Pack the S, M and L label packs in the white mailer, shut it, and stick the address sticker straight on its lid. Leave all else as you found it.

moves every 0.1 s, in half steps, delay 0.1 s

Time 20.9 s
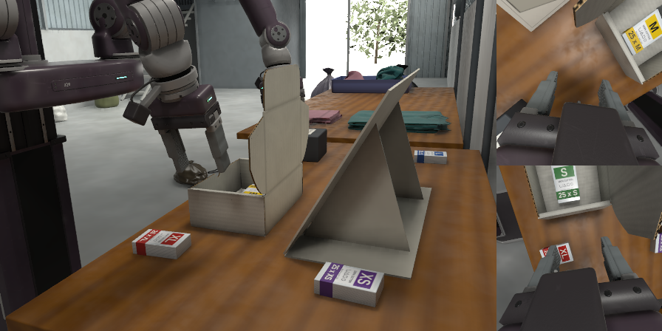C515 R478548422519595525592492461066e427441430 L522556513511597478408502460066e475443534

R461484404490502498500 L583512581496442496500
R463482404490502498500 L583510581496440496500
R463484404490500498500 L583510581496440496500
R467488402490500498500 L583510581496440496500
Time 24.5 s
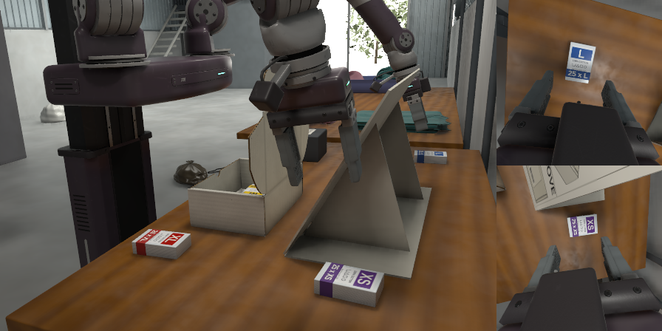C515 R523543387522597513591485461066e474442418 L613561546529595489464500407078e546458552

L518572490
L520582490
L518568492
L514556494
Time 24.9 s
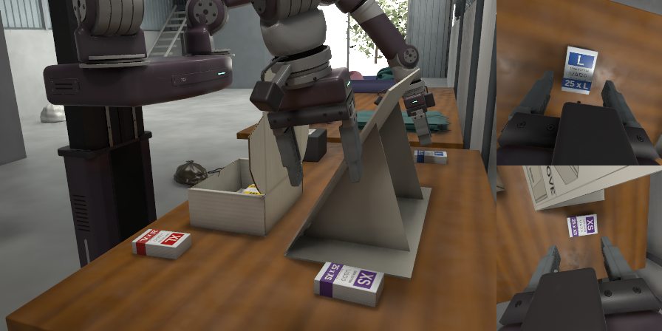C515 R523543387522597513591485461066e475442418 L617574544528595489464500407078e550473550

L510546494
L506526498
hold
hold
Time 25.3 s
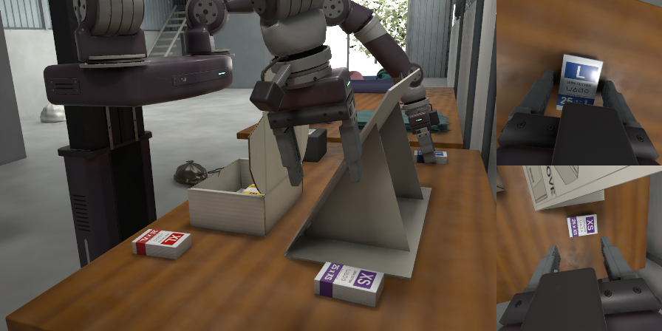C515 R523543387522597513591485461066e474442418 L619583543528595489464500407078e550481550

L498498500500500498467
hold
hold
hold
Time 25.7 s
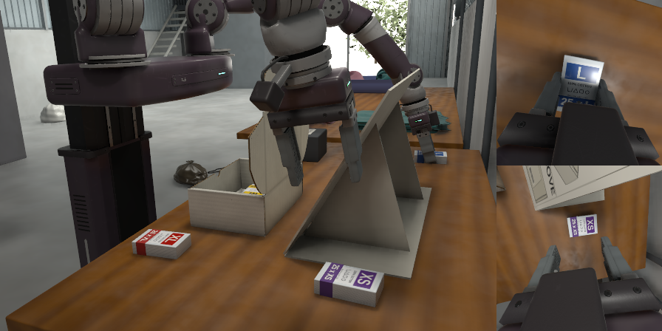C515 R523543387522597513591485461066e474442418 L619583543529595489464500407053e550481550

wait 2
L488448500500504500490
L474402498500510500500
L454396485500526502500
L434420469500542502500
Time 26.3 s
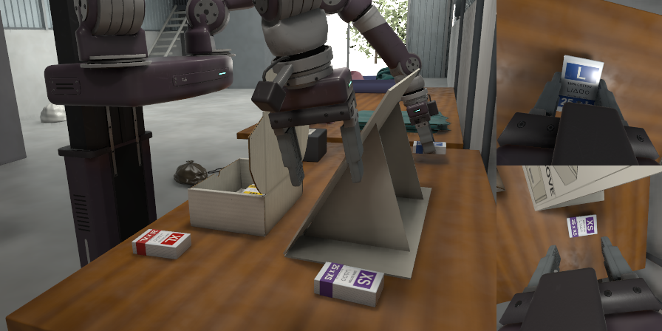C515 R523543387522597513591485461066e475442418 L617573543530595488461500408053e549470550

L430442461500552502500
L429458457500556502500
L429468455500556502500
L429470457500554502500
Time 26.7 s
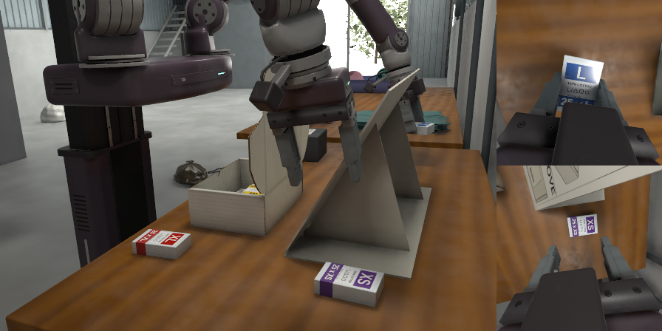C515 R523543387522597514591485461066e475442418 L604560535524595479432501426053e542453549

L427470457500554502500
L432472461498552502500
L456482475498534502500
hold
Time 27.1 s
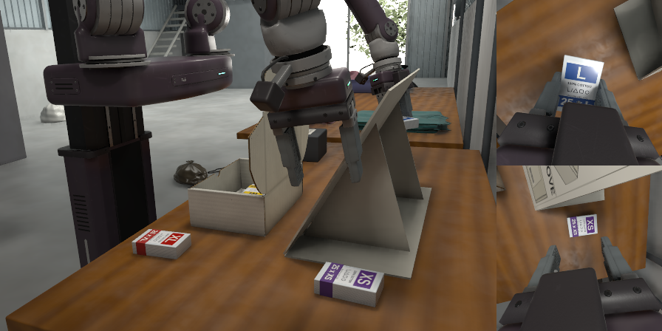C515 R523543387522597514591485461066e475442418 L589554526514595472410501457053e536445546

L496498500500504500500
hold
L498498502
hold
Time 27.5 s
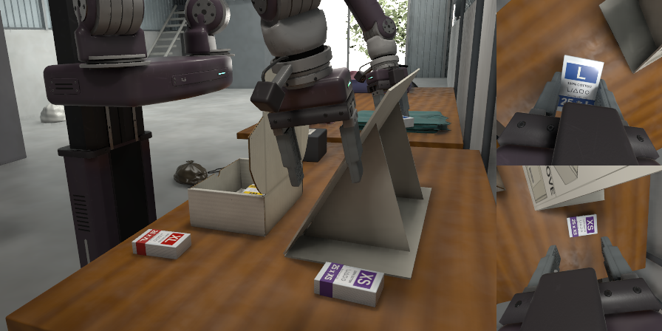C515 R523543387522597513591485461066e475442418 L587553525512595471407500463053e536445546

B494497500
B482492500
L494496500 B470486500
B459481500
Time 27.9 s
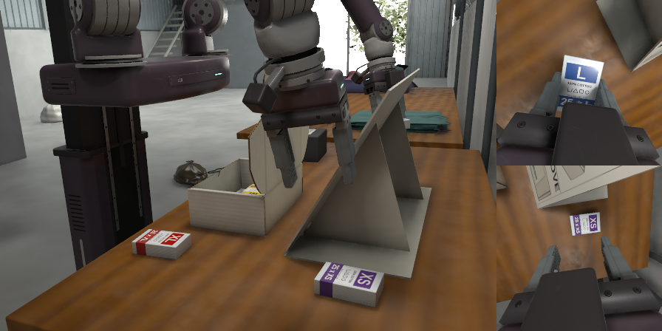C515 R519544387521597513591485461066e471442418 L583554525511595471407499463053e532444546

B451477500
B445475500
B443474500
B444475500
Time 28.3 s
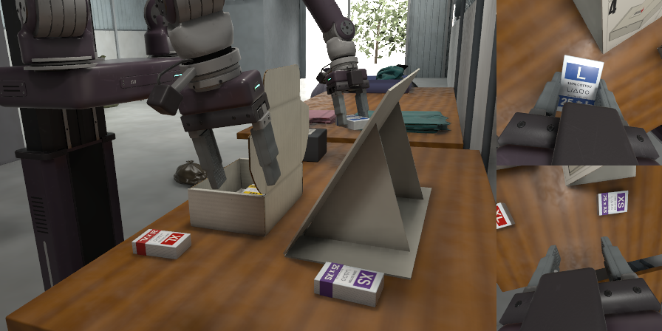C515 R494543386522597513591485461066e449442417 L558553524512595471407500463053e510444545

B448476500
B454479500
B464483500
B476489500
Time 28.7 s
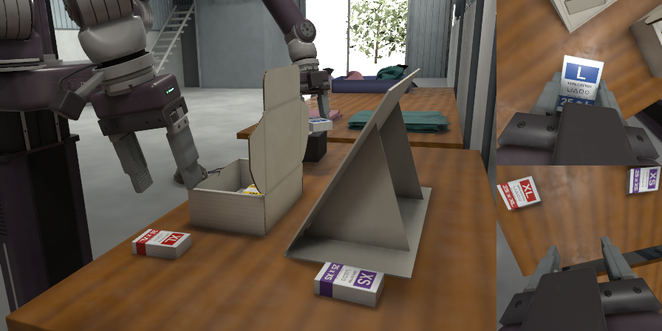C515 R471543385522597514591484461066e425442416 L535553524512595471407500463053e487445544

B488495500
hold
hold
hold
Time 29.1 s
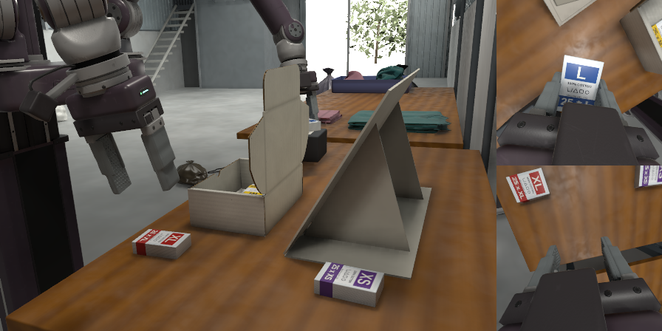C515 R467543385522597513591485461066e418442416 L531554524512595471407500463053e479445544

hold
hold
hold
hold
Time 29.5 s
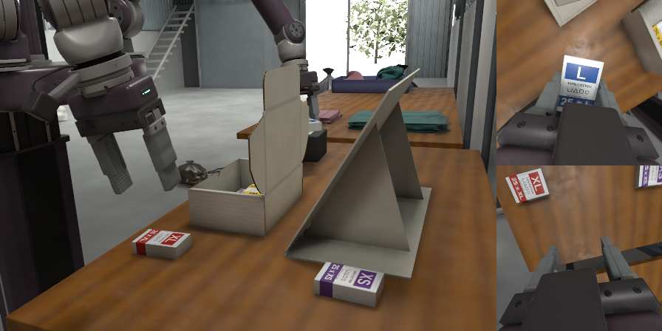C515 R466543385522597513591485461066e418442416 L531553524512595471407500463053e479445544

hold
R530480538 L460500470500522500500
R563462575500500500489 L421500437500544500500
R575454591 L415502415500552500500
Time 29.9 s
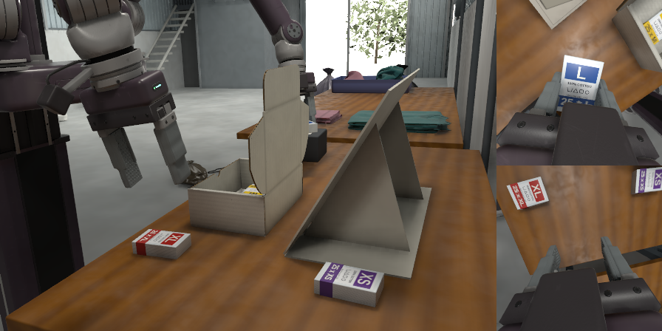C515 R471541390522597513591485461066e419441418 L526554519509595471404500473053e478444543

R577456593500500500488 L427504401498554502500
R579458593 L437504393498554502500
R579460591 L441504391498554500500
R579466593 L441504391498552500500
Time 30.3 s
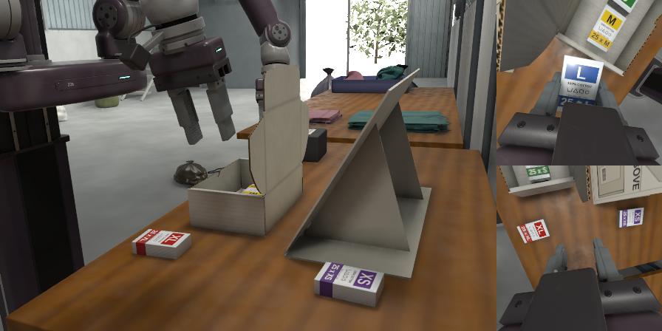C515 R487532409521597513591485461044e426436430 L511555498497595470401500511053e474443531

R575474589 L443504397498550500500
R547484559 L463502434498532500500
L486498476
R500496506
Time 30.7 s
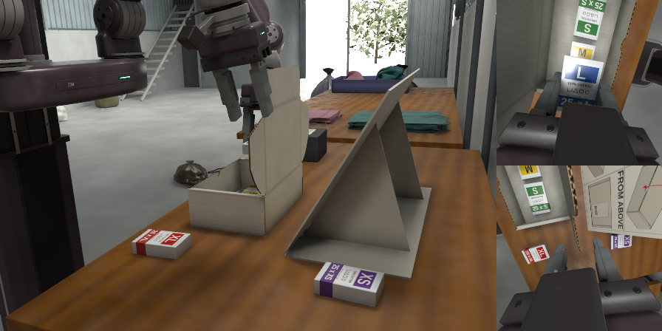C515 R499528424521597513591485461044e432436439 L502556481488595471408500538053e471446519

R498498502500500498500
hold
hold
L488528476
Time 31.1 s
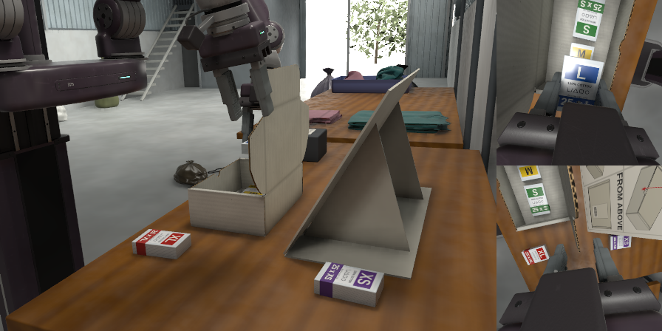C515 R499528424522597513591485461044e432436439 L502555481488595471408500538053e471446519

L479558456
R498498500 L484572464
L494570486
L498562498
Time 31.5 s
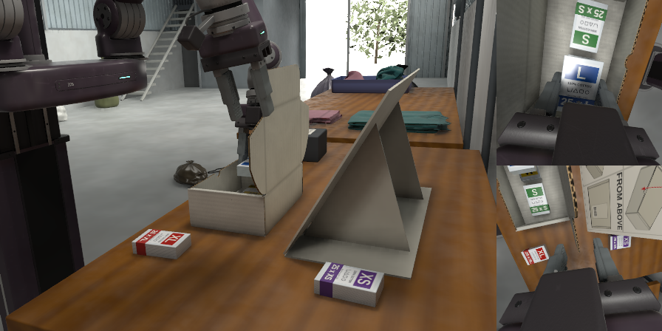C515 R499528424522597513591485461044e432436439 L499567475487595471408499539053e472454514

L498548502500500500513
L498526502
hold
hold
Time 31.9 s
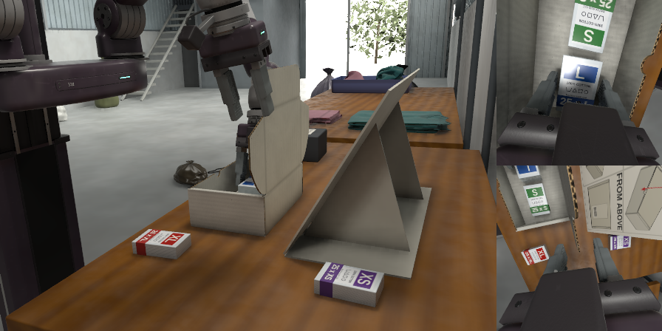C515 R499528424522597513591485461044e432435439 L499576475487595472408499539066e474463512

hold
hold
L500446502
L502396504500500498500
L508374516500500494500
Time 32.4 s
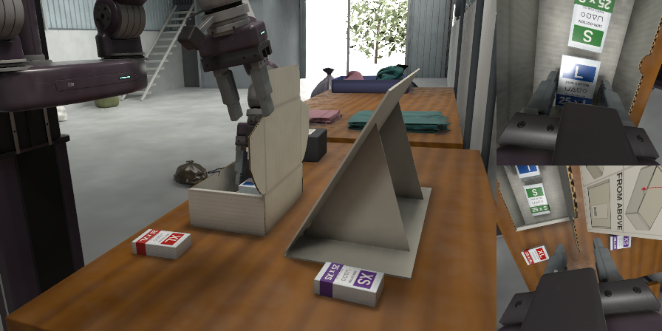C515 R500528424522597513591485461044e432436439 L500569475488595471408500539066e472454514

L514378532502500492487
L529386550504500488500
L541394562504500486480
L555404565506500484500
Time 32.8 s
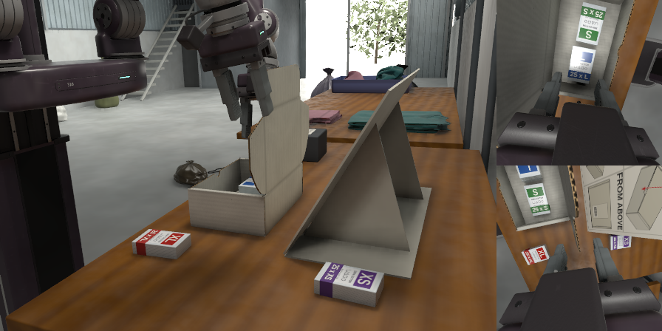C515 R499528424522597513591485461044e432436439 L503547481494596472408506538053e467439520

L569416559506498484500
L590442533504500488500
L604468509502500494500
L572488499502500498500
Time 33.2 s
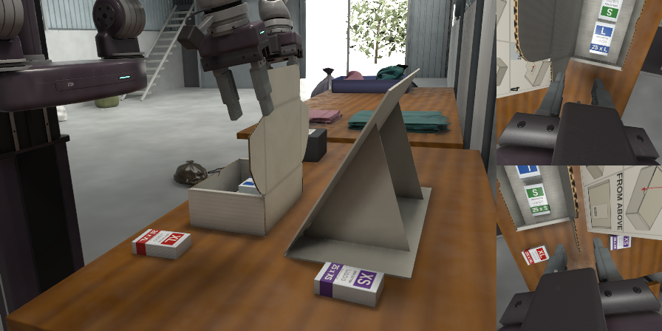C515 R499528424522597513591485461044e432436439 L518530491505596474409515538044e465431528

L528496498
hold
hold
L496498502
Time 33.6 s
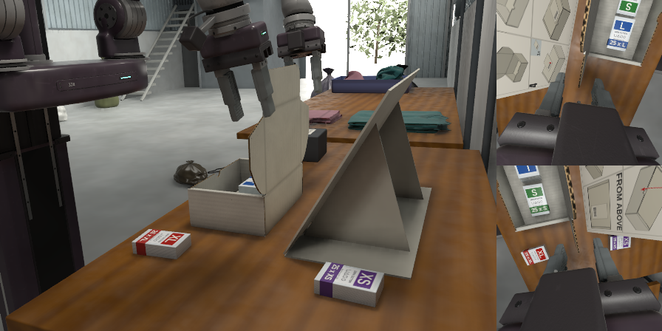C515 R499528424522597513591485461044e432435439 L528529491505597475409515538044e470434527

hold
hold
L500500500
hold
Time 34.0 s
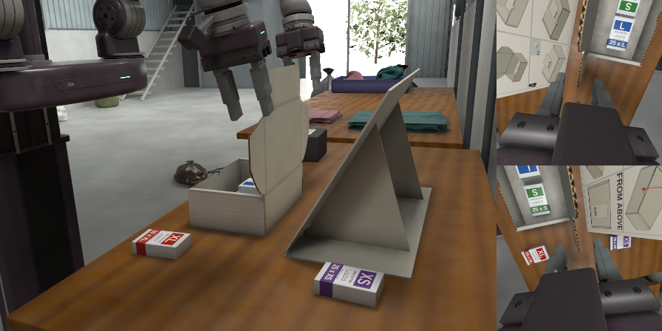C515 R500528424522597513591485461044e432436439 L528529491506597475409515538044e470435527

hold
hold
hold
R498522504504498510500 L500522502504500510500
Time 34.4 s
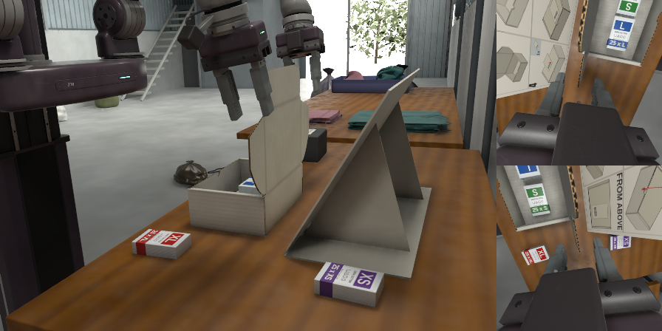C515 R499528424522597513591485461044e432436439 L528529491506597475409515538044e470435527

R500544506508498518482 L500542502508500518482
R502554506508500520500 L502550502508500520500
R500544502506500516500 L500542500506500516500
R496524502504500508500 L498524502504500508500
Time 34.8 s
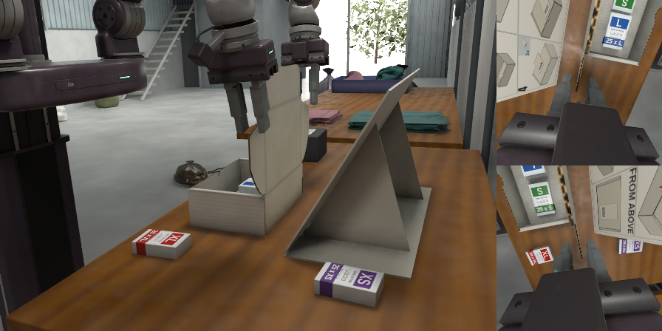C515 R500535425512598517592496461026e438443437 L528536491496598479408504539026e476442525

R494504502502500502500 L494506502502500502500
L494496502
R496496502500500500474 L496496500500500500474
L500498500
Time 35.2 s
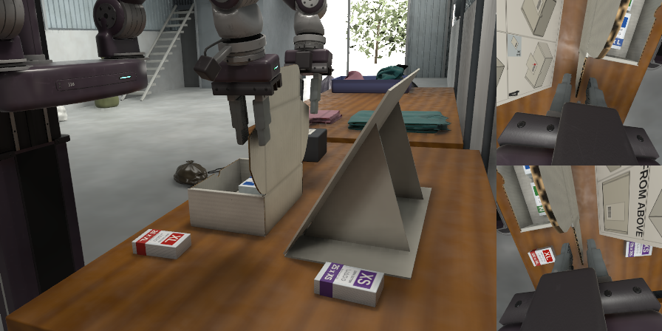C515 R499538425508598519592500461026e440446436 L528539491492598481408500539025e478445524

R500500500
hold
hold
hold
R490500506498518496500 L488500504498482496500
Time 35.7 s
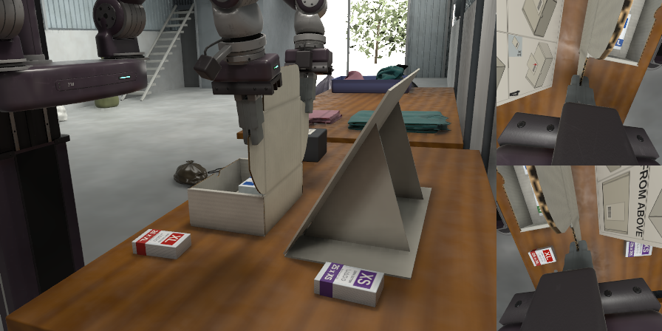C515 R499538425508598519592500461002e440446436 L528539491492598481408500539002e478445524

R480500510498536492500 L480500508496464494500
R474500514498544490500 L472502508496456492500
R476500516500544490500 L474502508494456494500
R480502516500544492500 L476502504494456494500
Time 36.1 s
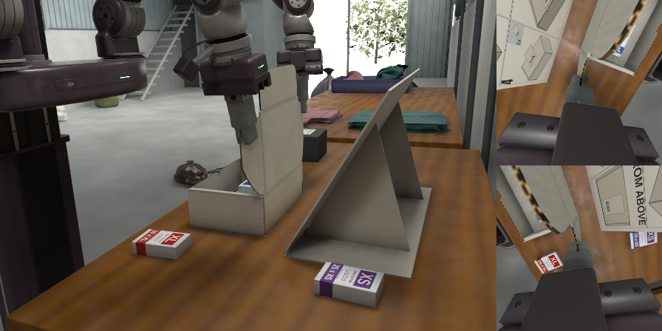C515 R496538426516598515582495443002e435441438 L525539492500597478402505519002e474440526

R482502516500544492500 L476504502494456494500
R482502518502544490500 L474504502494456496500
R482502520502544490500 L472504500494456496500
R482502520502542490500 L474504498492456496500
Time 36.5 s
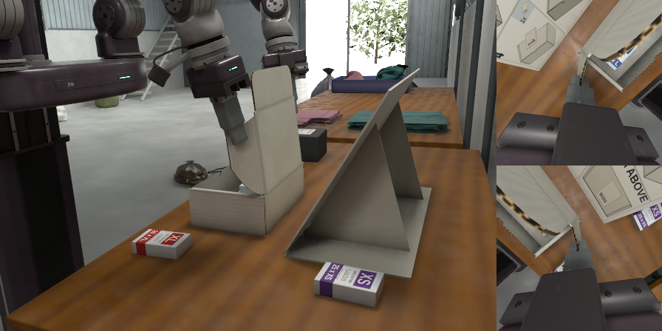C515 R492539429527596508558490419002e430435442 L520540493513596474402510486002e467435527

R484504520504542490500 L474506498492458496500
R486504520504542490500 L474506496492458496500
R488504522504542490500 L474506494490458498500
R488504522506542490500 L476506492488458498500
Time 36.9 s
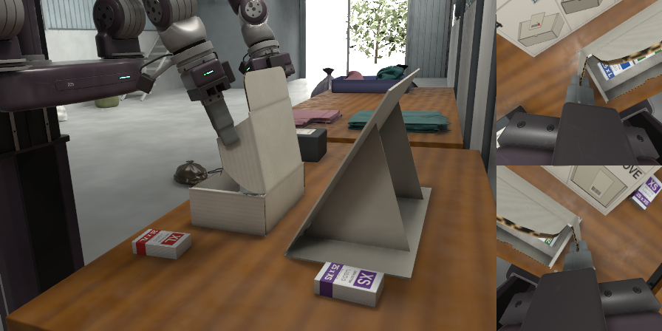C515 R489540433536593499529488405002e427432446 L515541493526593475412512454002e462432526

R490504522506542488500 L478506492488460498500
R494504522508540488500 L478506490488460498500
R496504522508540490500 L480506490488460498500
R500502522510542492500 L484504488488458502500
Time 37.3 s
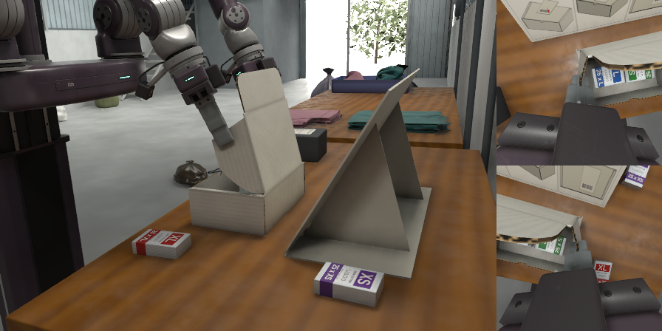C515 R487541437542590490497491400002e426431451 L511543491536590477431509428002e456432525

R502502520510542494500 L486502486488460504500
R506500518510540494500 L490502484488460504500
R506500518512540494500 L490500482488460504500
R508498518512540494500 L492500482488458504500
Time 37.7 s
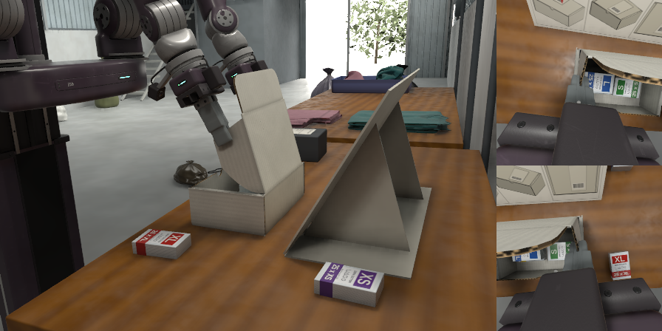C515 R487542441542589482462499408002e432429456 L508543489542589482461501408002e455431519

R506500516510538494500 L492502484488462502500
R496506514502524486500 L488508492488478492500
R486514512494508476500 L482516502488492480500
R478520514490500472500 L476522508488500474500
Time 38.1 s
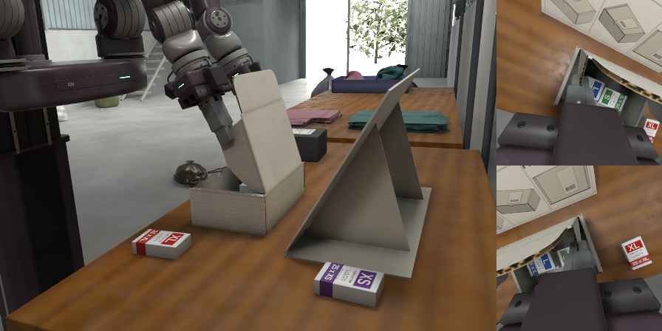C515 R488543443543587476442506419002e432430459 L507544486547587486482494402002e453433517

R476522514488498472500 L474524510488502472500
R480524510486494472500 L480526510490504470500
R482526508484490474500e500528508 L484528508494508470500e484548502
R482528506484490474500 L484530508496510470500
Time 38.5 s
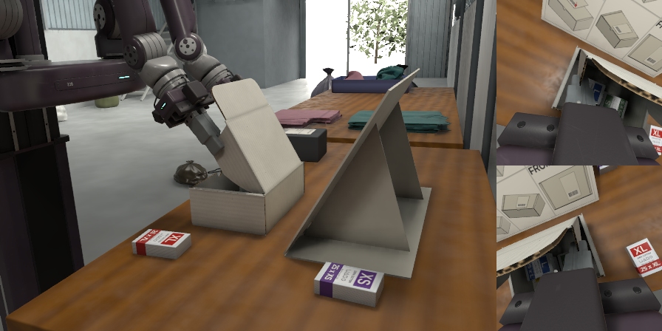C515 R484547445560574469445510417002e427439462 L502549489564574478480489403002e442444523

R484530506482490474500 L484532508496510468500
R484530506482488476500e512540510 L486530508496510470500e516556472
R486530506480488476500 L486532506498510470500
R488532504480490476500 L490532504498510468500
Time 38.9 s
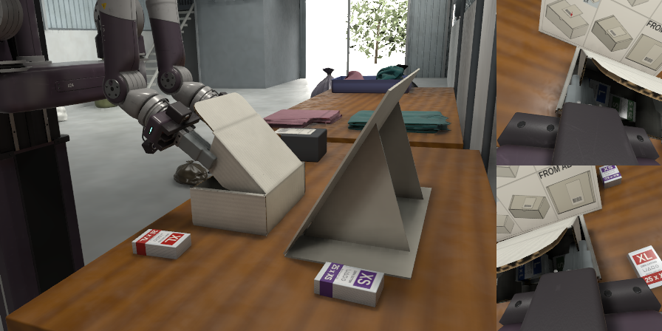C515 R480554445576554465453508412002e431457466 L499555491579554470470491405002e443459518

R490532504480490476500 L492532504500510470500
R492522506488492486500 L492520502502506480500
R494510506494496494500 L494508498e508520484
L496502496502502500500
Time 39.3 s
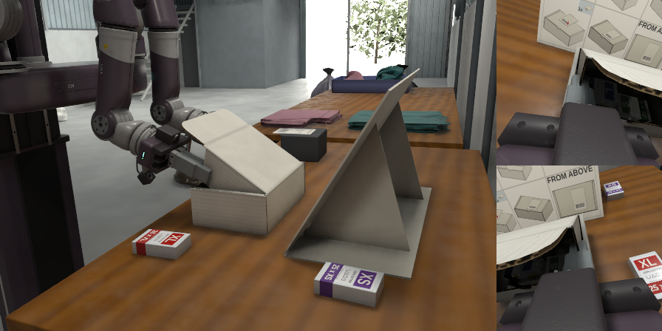C515 R479559445585538463458505410002e433469467 L498560492586538466465495407002e445470515

hold
hold
R500500504 L498500496504502502522
hold
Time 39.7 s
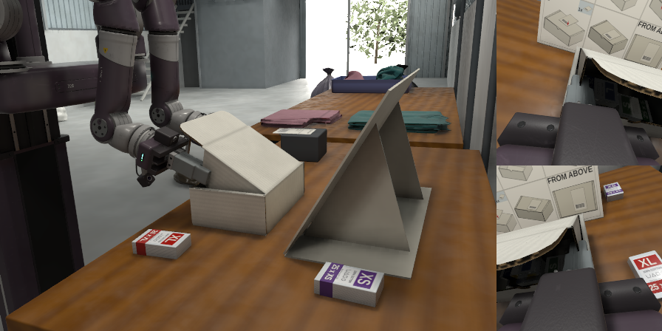C515 R478559445585537462458505410002e433469468 L498561492586537465465495407002e446470514

hold
hold
L498498502500502500500
Re488496498 L490494506494512498500e504500504
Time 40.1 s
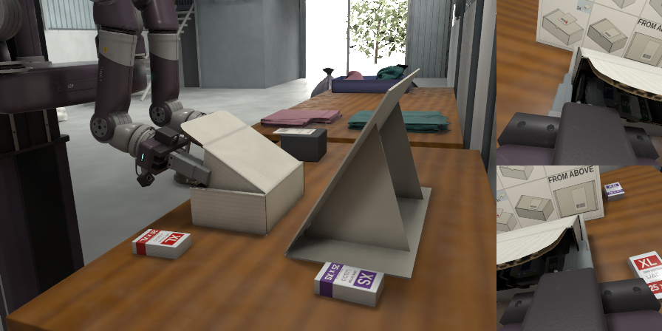C515 R478559446585537463458504409002e433469468 L498561492585538465464496407024e446470514

L478490512490526498500e532504530
L470486514486534498500e545506543
L472486516486534498500e551508555
L498484532492534506500
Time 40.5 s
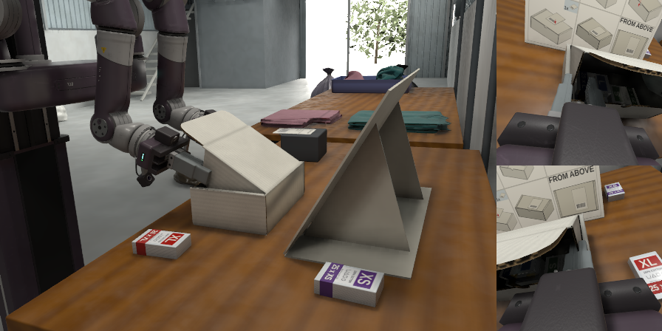C515 R478559446585537463458504409002e431469467 L493559494578534448448489415024e451470519

L529480552498534514500
L545476555502536516500
L547478545504536516518
L544478527506536518500
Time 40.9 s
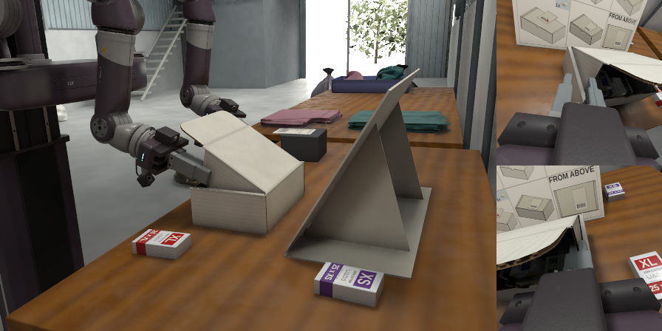C515 R479559446585537463458504409002e431469467 L499555503559540430430482430024e463464541

L544478509506536518540
L544480493506534518529
L544482483506534518525
L540482476506534518500
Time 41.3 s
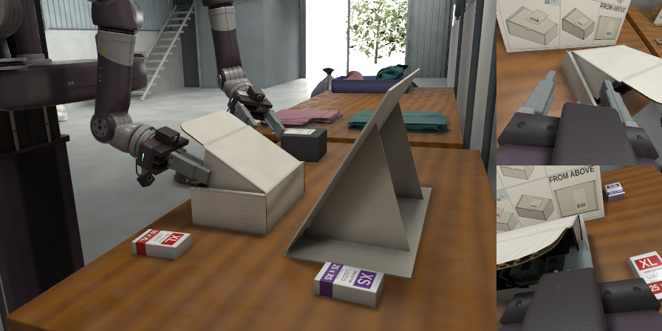C515 R479559446585537463458504409002e431469468 L508551504534549420418474449085e470456550

L536484470506534518500
L528488460506534516500
L521492448506534516500
L511498432506532518500
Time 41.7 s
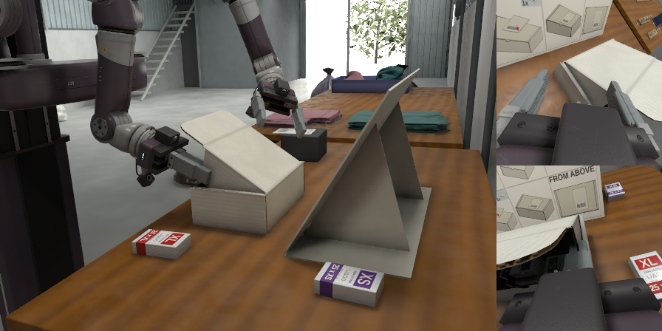C515 R478559446585537463458504409002e431469468 L516549496507555417412465470093e478455547

L503504420506532518500
L495508412504532518500
L491510410504532516500
L491508438502520510500
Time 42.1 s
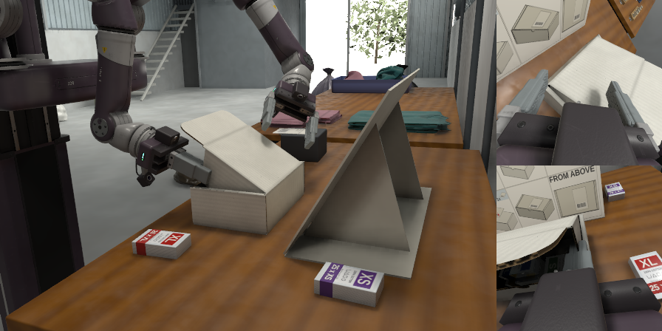C515 R478559446585538463459504409002e431469468 L517550479478557421412453490093e484462536

L494502476500508504500
R498500500502500502500
hold
hold
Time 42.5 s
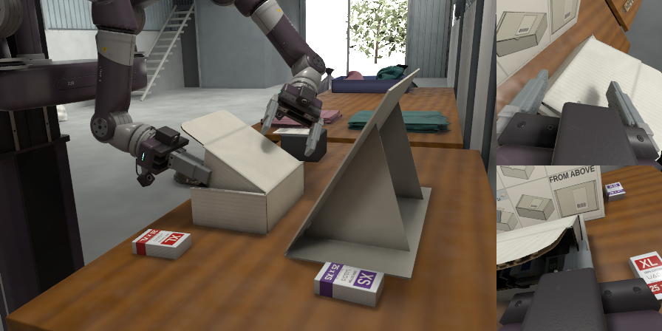C515 R479559446585538463459504409002e431469468 L516551474471557423413450495093e486468531

hold
hold
L498496498
L498494498
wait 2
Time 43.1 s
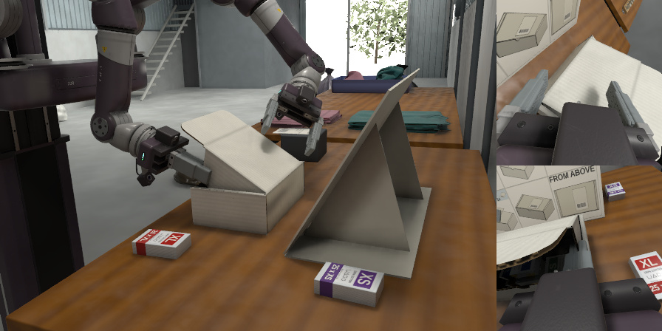C515 R479559446585538463459504409002e431469468 L516551474471557423413450495093e486467531

hold
L484516480498504496500
L472530462498508492500
L474530466498508494500
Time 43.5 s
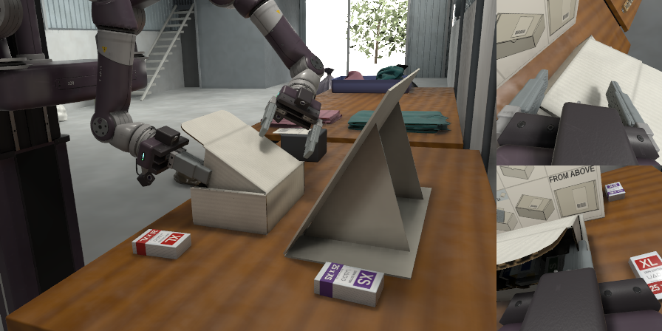C515 R479559446585538463459504409002e431469467 L514553471471557423412452498093e486468530

R498500500502500502522 L484520480498504496500
L492508492
R498500500500500500500
L496500502
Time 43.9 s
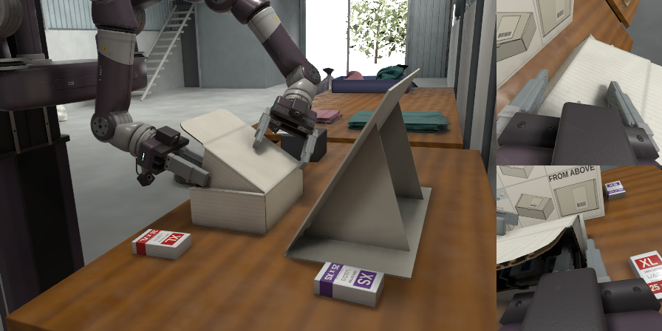C515 R479559446585538463459504409024e431469468 L511557467470557423411454501093e485472526

R496498500500498500500
R486492504504486496500
R474488510508474490500
R466486512510468488500
